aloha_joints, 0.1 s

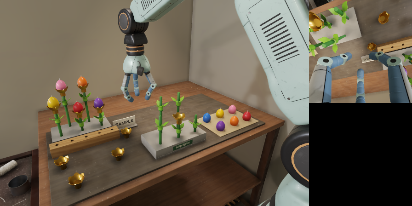R joints 8 17 89 1 65 -29, 487 -70 186, -1 -1 -100, 93 36 -1, 49, tips 0 -32 146, 28 16 146, -28 16 146. Torso joints 239. Base. Camera 31 407 452, 57 -71 -41, -79 -62 -2
[0.141, 0.290, 1.562, 0.017, 1.133, -0.514, 0.35, 0.000, -0.032, 0.146, 0.028, 0.016, 0.146, -0.028, 0.016, 0.146, 0.239, 0.000, 0.000, 0.000]

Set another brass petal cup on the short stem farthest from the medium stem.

[0.091, 0.375, 1.531, 0.011, 1.070, -0.481, 0.34, 0.000, -0.033, 0.146, 0.028, 0.016, 0.146, -0.028, 0.016, 0.146, 0.239, 0.000, 0.000, 0.000]
